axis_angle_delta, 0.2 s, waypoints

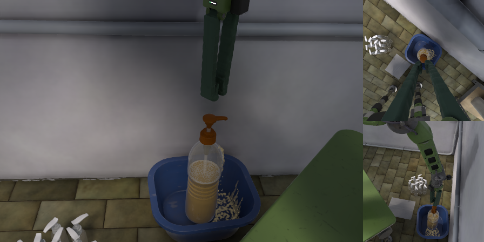R 569 -268 457, 1 -1 -100, 0 -100 1, 10. Camera 185 294 892, 51 -60 -62, -75 -67 3

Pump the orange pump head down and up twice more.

position: -1.0 1.0 4.2; rotation: 0.29 0.96 0.00 0.7; gripper: 5.0
